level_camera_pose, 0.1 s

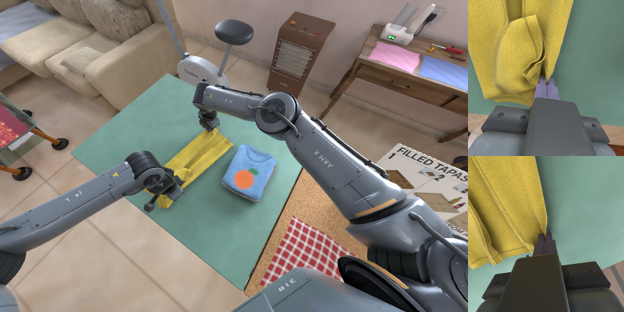R -128 668 475, -14 98 12, -71 -18 67, 4. L -241 667 149, -6 100 5, 73 8 -68, 4. Camera 1489, 0 90 43, 100 0 0
R468667369486598512429482567004 L440667287494600505573508432004

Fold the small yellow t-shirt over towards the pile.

R468667370485598514424480562000 L446667286495600504578506438000
